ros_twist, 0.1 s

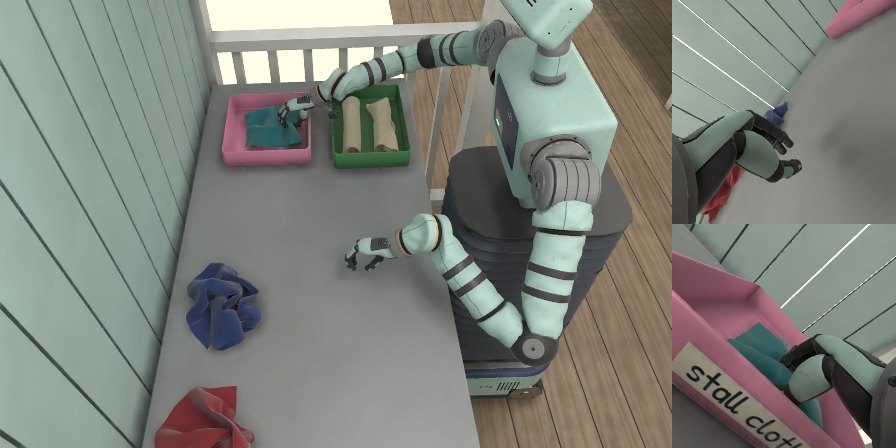R 614 -358 29, 34 0 -94, 94 0 34, 22, tips 13 22 105, 18 56 106, 3 57 106. L 428 212 83, 26 0 -96, -95 17 -26, 18, tips 13 -24 104, 18 -55 106, 3 -55 106. Base. Camera 483 920 1067, 0 -65 -76, -100 2 -2

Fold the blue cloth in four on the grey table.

right_twist: {linear: {x: -0.011, y: 0.004, z: 0.011}, angular: {x: 0.00, y: 0.05, z: 0.00}}
right_gripper: {position: 0.022}
right_thumb: {thumb_x: 0.000, thumb_y: 0.000, thumb_z: 0.000}
right_index: {index_x: 0.000, index_y: 0.000, index_z: 0.000}
right_middle: {middle_x: 0.000, middle_y: 0.000, middle_z: 0.000}
left_twist: {linear: {x: 0.000, y: 0.000, z: 0.000}, angular: {x: 0.00, y: 0.00, z: 0.00}}
left_gripper: {position: 0.018}
left_thumb: {thumb_x: 0.000, thumb_y: 0.000, thumb_z: 0.000}
left_index: {index_x: 0.000, index_y: 0.000, index_z: 0.000}
left_middle: {middle_x: 0.000, middle_y: 0.000, middle_z: 0.000}
cmd_vel: {linear: {x: 0.000, y: 0.000}, angular: {z: 0.00}}
